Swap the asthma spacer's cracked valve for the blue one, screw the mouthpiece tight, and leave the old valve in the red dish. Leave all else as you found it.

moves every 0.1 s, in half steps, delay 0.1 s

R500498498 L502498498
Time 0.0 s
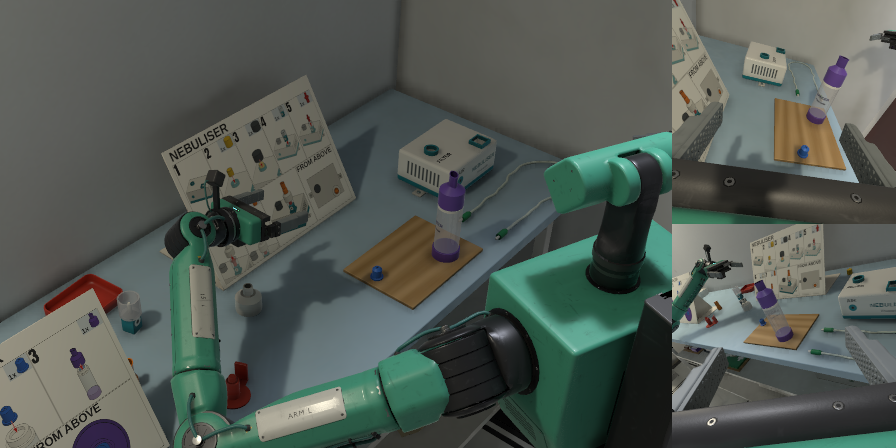C536 R654757665401515505509522597110e720822608 L478762621569517570572490431110e457790500

R479508497502498500500 L521494507501500506500
R447522493506494501494 L552488523502502514500
R418534489508490501500 L582482537503504520500
R397540488508488501500 L599480545503504524474
R389544487510488503500 L607478546506504527500
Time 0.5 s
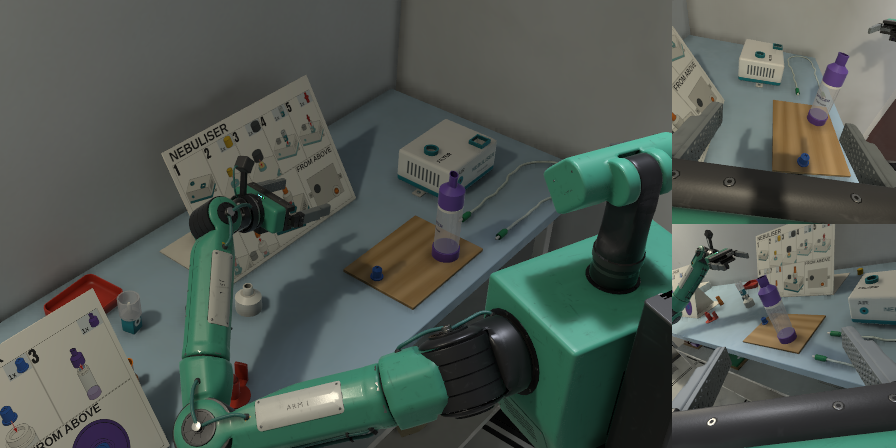C536 R640762664401515501503518598104e716825608 L490759628568524569571499430110e456789506

R387546486510488503500 L610476547506506527500
R387546486510488503500e444528516 L610474547504508528500
R387546487510488503500e436528519 L610474547504508528500
R387544487510488503500e434526517 L610476547504508532500
R387544487510488503500e432524518 L609478545505512536500
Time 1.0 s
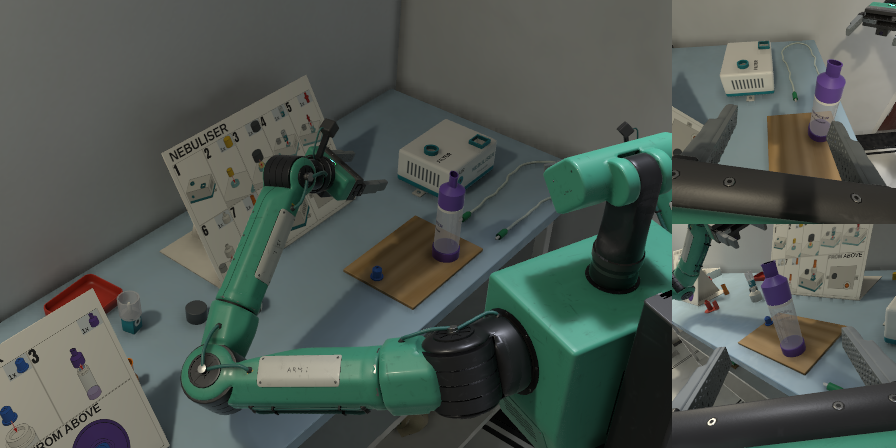C536 R608775661401513490491508599104e703832611 L520753642564539566564520426084e457783529

R389544487510488503500e427522514 L609482543506516542500
R389546487508488503500 L608486539505522550500
R403540487506492503500 L597490531506528556500
R428532488504496501500 L580496521506532560500
R456516492 L558504508506536560500
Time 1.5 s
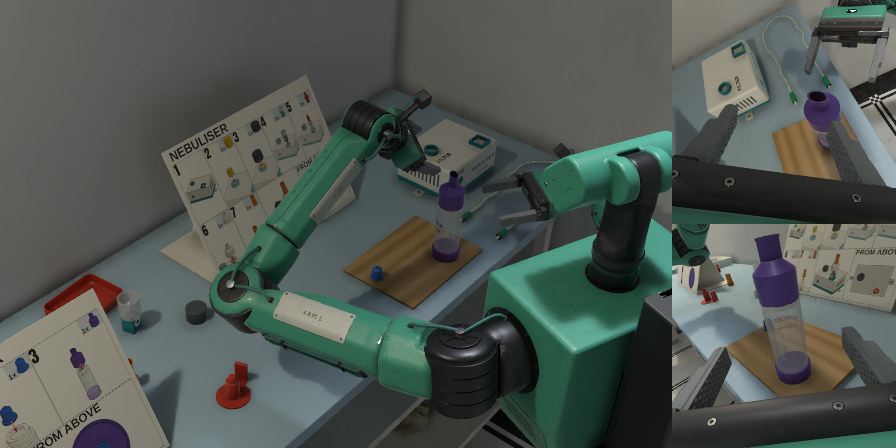C536 R580787657403512481481500598104e684838614 L548750653554563556532546417084e466767560

R483506496 L540508496504540560500
L527512490500542557500
L519514489495546553500
R500498498 L513514490493550549500
L511512492491552548500
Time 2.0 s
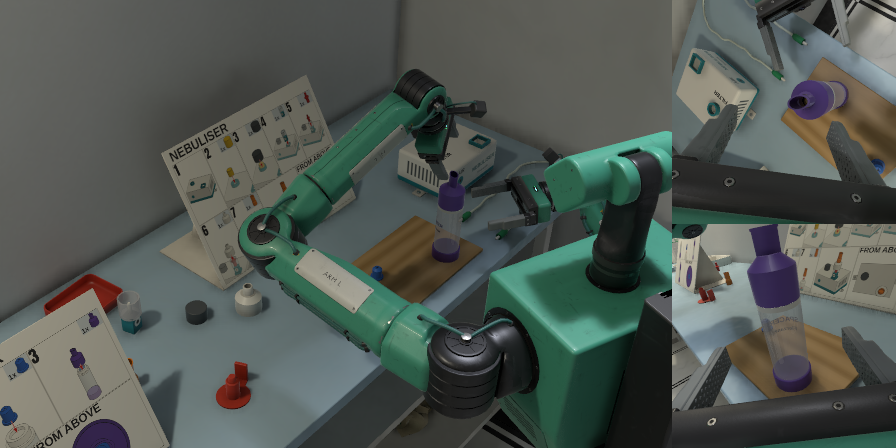C536 R576789657403512481481500598104e681839614 L558753652532586538470548417084e477749575

L509510495486554544500
L508510499481556541500
L504510501479556537500e551444529
L503508504478558533500e549426519
L499502504479550525500e546430514
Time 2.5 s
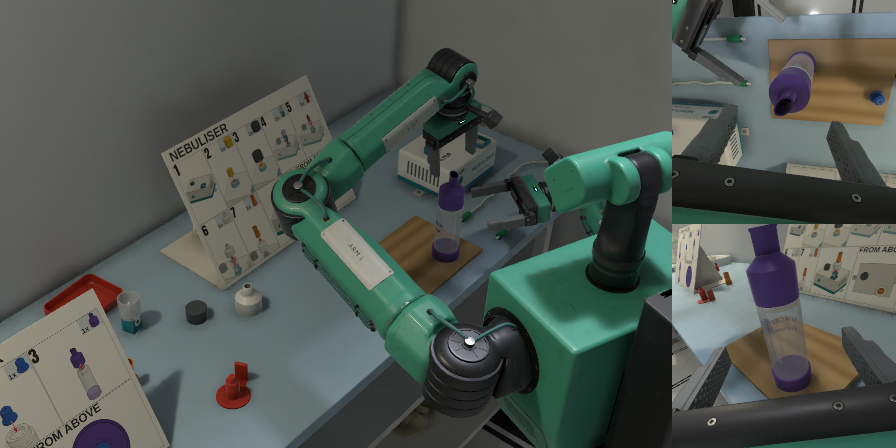C536 R576789657403512481481500598104e681839615 L560757653510599512419515443084e490736585

L497500505482538517500e540442509
L496500503489524510500
hold
L499500496
hold
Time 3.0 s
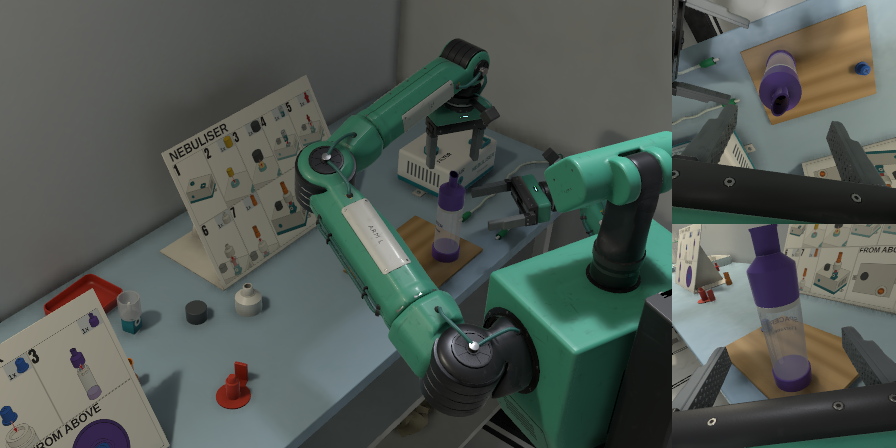C536 R576789657403512481481500598104e681839615 L560758654500600500407500464084e498724587

hold
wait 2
R499496496 L497496494
hold
L499498496
hold
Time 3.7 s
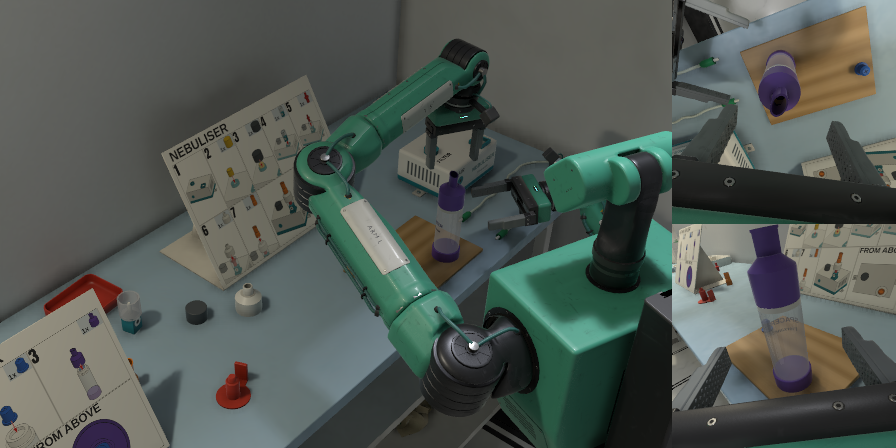C536 R576789657403512481481500598104e681839615 L560757653500600500407500464084e497724587

hold
R468504490500500500480 L499518496498524500500
R435510483 L501540496498548500488
R416512479e438512503 L502556498500562500500
R417512481 L502562498500570500500
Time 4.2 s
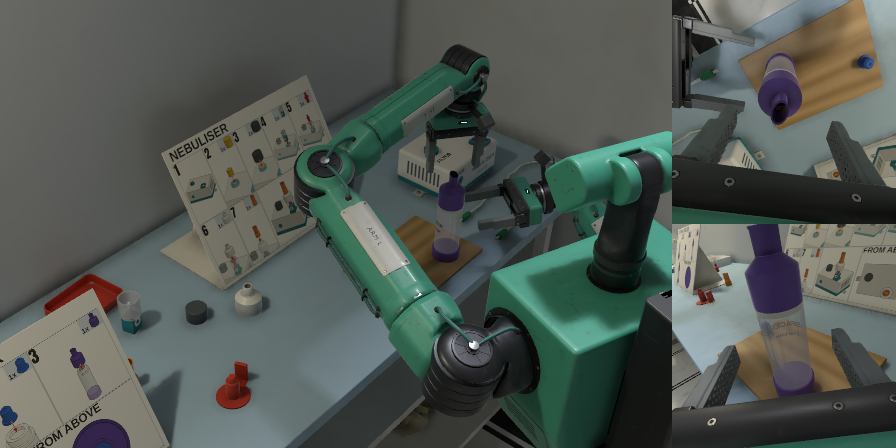C536 R570790655403512481481500598084e677840615 L561762653500600500402500481076e497727588

R429510484 L503564495500574500500e493542507
R447508485 L505562495500572500500e493540505
R468504490 L505550495500560500500e494532503
R487500496500500500460 L503536495500544500500
R498498498500500500460 L502518498500522500500
